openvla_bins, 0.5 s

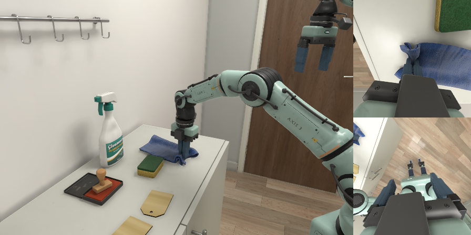R 431 -161 789, -2 93 36, 93 -12 36, 94. L 27 141 963, -2 93 36, -82 -22 52, 8. Camera 500, 2 -93 -36

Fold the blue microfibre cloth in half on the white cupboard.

128 128 128 128 128 128 255 153 123 108 128 128 128 14
